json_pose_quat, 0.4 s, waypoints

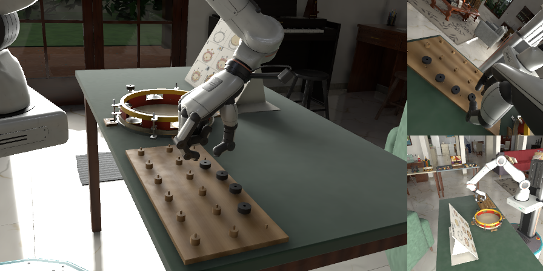R 403 -328 34, 0 1 -100, -98 18 0, 19, tips 24 38 155, 24 95 156, 9 62 105, -14 57 94, -31 55 85. Base. Camera -146 -936 426, 61 69 -38, 76 -64 6
{"arm": {"position": [0.403, -0.328, 0.034], "rotation": [0.003, -0.640, 0.768, 0.002], "gripper": 0.019, "thumb": [0.024, 0.038, 0.155], "index": [0.024, 0.095, 0.156], "middle": [0.009, 0.062, 0.105], "ring": [-0.014, 0.057, 0.094], "little": [-0.031, 0.055, 0.085]}, "base": [0.000, 0.000, 0.000]}

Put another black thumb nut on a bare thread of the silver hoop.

{"arm": {"position": [0.401, -0.327, 0.008], "gripper": 0.020, "thumb": [0.025, 0.038, 0.154], "index": [0.024, 0.096, 0.157], "ring": [-0.014, 0.057, 0.093], "little": [-0.029, 0.055, 0.085]}}
